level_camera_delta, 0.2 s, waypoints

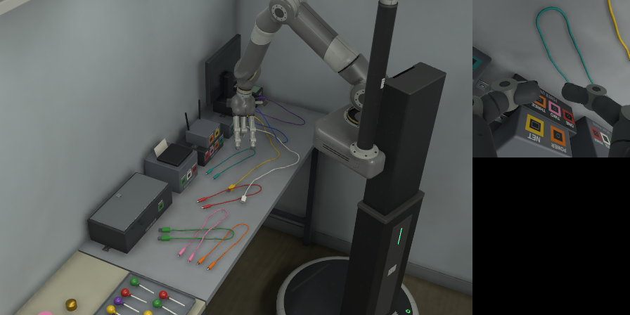R 24 1415 2079, -11 99 -5, 20 -3 -98, 23, tips 0 -25 158, 30 124 157, 0 22 160, -30 125 157. Base. Camera 1523, 1 60 80, 100 -1 0

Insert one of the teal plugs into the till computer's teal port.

R480513441498480500501t500500501i500500500m500500500r500500499 B500500500
